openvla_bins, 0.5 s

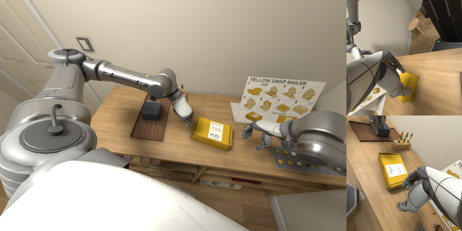R 358 119 526, 2 73 68, -34 -63 70, 47, tips 13 19 134, 25 83 135, 7 83 135, -11 84 131. L 55 23 604, 18 41 89, -58 -69 43, 30, tips 13 -19 134, 16 -83 135, 7 -47 80, -11 -43 71. Base. Head 26 52. Camera 666, 0 -61 -79

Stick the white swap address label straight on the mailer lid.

141 130 121 132 130 130 119 128 128 128 128 128 128 128 128 128 128 128 128 116 126 123 120 118 120 74 128 128 128 128 128 128 128 128 128 128 128 128 128 128 128 128 128
